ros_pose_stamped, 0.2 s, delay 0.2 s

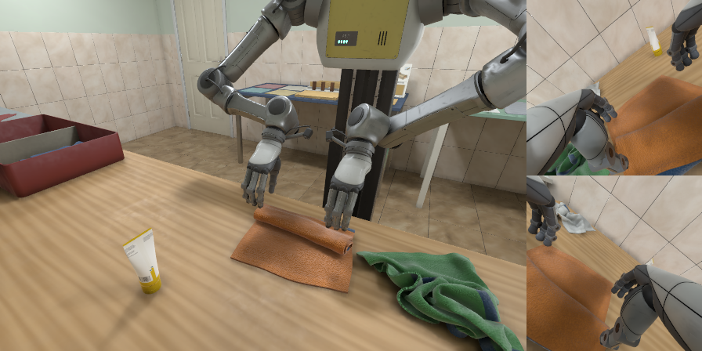R 508 -115 97, 8 0 -100, 100 3 8, 71, tips 12 7 134, 24 94 135, 6 94 135, -12 95 131. L 501 80 98, 8 0 -100, -100 -3 -8, 71, tips 12 -7 134, 25 -95 136, 6 -95 135, -11 -95 131. Base. Camera 1045 192 473, -77 -45 -45, -50 86 -1
right_pose: {position: {x: 0.5079, y: -0.1152, z: 0.0974}, orientation: {x: 0.697, y: 0.716, z: 0.027, w: 0.027}}
right_gripper: {position: 0.0706}
right_thumb: {thumb_x: 0.0115, thumb_y: 0.0074, thumb_z: 0.1341}
right_index: {index_x: 0.0244, index_y: 0.0943, index_z: 0.1352}
right_middle: {middle_x: 0.0063, middle_y: 0.0941, middle_z: 0.1350}
right_ring: {ring_x: -0.0118, ring_y: 0.0946, ring_z: 0.1313}
left_pose: {position: {x: 0.5006, y: 0.0800, z: 0.0984}, orientation: {x: -0.718, y: 0.695, z: -0.028, w: 0.029}}
left_gripper: {position: 0.0709}
left_thumb: {thumb_x: 0.0115, thumb_y: -0.0075, thumb_z: 0.1339}
left_index: {index_x: 0.0249, index_y: -0.0945, index_z: 0.1355}
left_middle: {middle_x: 0.0064, middle_y: -0.0947, middle_z: 0.1351}
left_ring: {ring_x: -0.0113, ring_y: -0.0951, ring_z: 0.1314}
base: {forward: 0.0000, left: 0.0000, turn_left: 0.000}

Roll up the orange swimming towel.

right_pose: {position: {x: 0.5592, y: -0.1021, z: 0.0956}, orientation: {x: 0.691, y: 0.723, z: 0.020, w: 0.021}}
right_gripper: {position: 0.0711}
right_thumb: {thumb_x: 0.0119, thumb_y: 0.0075, thumb_z: 0.1341}
right_index: {index_x: 0.0243, index_y: 0.0941, index_z: 0.1352}
right_middle: {middle_x: 0.0063, middle_y: 0.0940, middle_z: 0.1350}
right_ring: {ring_x: -0.0117, ring_y: 0.0945, ring_z: 0.1313}
left_pose: {position: {x: 0.5472, y: 0.0919, z: 0.0954}, orientation: {x: -0.724, y: 0.689, z: -0.020, w: 0.021}}
left_gripper: {position: 0.0715}
left_thumb: {thumb_x: 0.0119, thumb_y: -0.0075, thumb_z: 0.1339}
left_index: {index_x: 0.0248, index_y: -0.0944, index_z: 0.1355}
left_middle: {middle_x: 0.0064, middle_y: -0.0946, middle_z: 0.1351}
left_ring: {ring_x: -0.0112, ring_y: -0.0949, ring_z: 0.1314}
